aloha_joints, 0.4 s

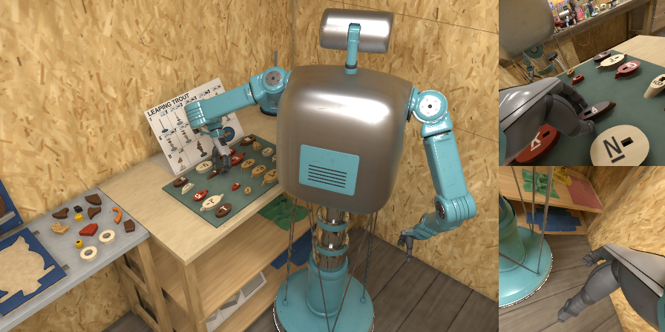R joints -31 28 -18 79 43 -19 -23, 100 -281 637, -28 4 -96, 91 34 -25, 96, tips 15 -12 123, 21 106 124, 4 106 125. L joints -46 59 20 88 88 -96 -122, 52 515 876, -34 12 -93, 35 94 -1, 29, tips 15 -25 124, 21 -69 125, 4 -68 124. Torso joints 422. Base. Camera -1145 -222 1950, 71 35 -61, 41 -91 -5
[-0.798, 1.035, 0.352, 1.541, 1.540, -1.677, -2.127, 0.30, 0.015, -0.025, 0.124, 0.021, -0.069, 0.125, 0.004, -0.068, 0.124, -0.533, 0.482, -0.309, 1.381, 0.753, -0.328, -0.409, 1.00, 0.015, -0.012, 0.123, 0.021, 0.106, 0.124, 0.004, 0.106, 0.125, 0.422, 0.000, 0.000, 0.000]

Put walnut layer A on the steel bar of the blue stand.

[-0.806, 1.034, 0.358, 1.546, 1.537, -1.674, -2.125, 0.19, 0.015, -0.030, 0.124, 0.021, -0.063, 0.125, 0.004, -0.064, 0.126, -0.534, 0.481, -0.307, 1.383, 0.751, -0.329, -0.408, 1.00, 0.015, -0.012, 0.123, 0.021, 0.106, 0.124, 0.004, 0.106, 0.125, 0.422, 0.000, 0.000, 0.000]
